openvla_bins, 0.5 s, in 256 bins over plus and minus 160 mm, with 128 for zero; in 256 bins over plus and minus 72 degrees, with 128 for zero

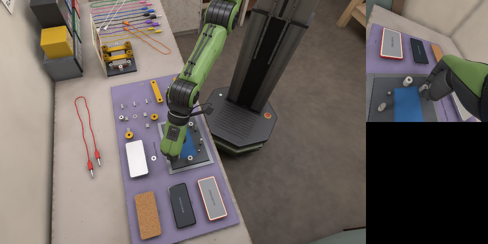R -21 108 731, 0 51 86, -35 81 -48, 3, tips 15 33 125, 16 59 126, 7 44 67, -10 41 59. Base. Camera 728, 1 -51 -86

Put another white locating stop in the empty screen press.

128 128 128 128 128 128 20 127 117 130 126 138 130 128 128 128 128 128 128 128 128 128
